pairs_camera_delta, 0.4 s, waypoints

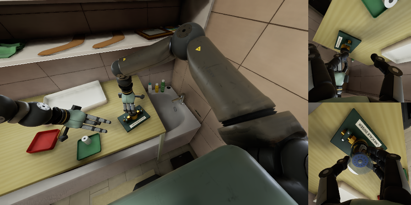R -152 37 692, -1 67 74, -3 74 -67, 48, tips 0 -32 145, 23 26 146, 0 34 147, -23 24 145. L -319 92 537, 20 24 95, -92 -29 27, 56, tips 0 38 145, 23 -101 130, 0 -35 146, -23 -101 130. Base. Camera 664, 0 -67 -75

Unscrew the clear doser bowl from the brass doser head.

R: position x=+1 y=-1 z=-1 rotation rx=+0.3 ry=-34.2 rz=-38.2 grip=-14 thumb thumb_x=+0 thumb_y=+3 thumb_z=+0 index index_x=+0 index_y=-1 index_z=+0 middle middle_x=+0 middle_y=-2 middle_z=+0 ring ring_x=+0 ring_y=-1 ring_z=+0 | L: position x=+0 y=+0 z=+0 grip=+1 index index_x=+0 index_y=-2 index_z=-1 middle middle_x=+0 middle_y=-1 middle_z=+0 ring ring_x=+0 ring_y=-2 ring_z=-1 | base forward=+0 left=+0 turn_left=+0.0
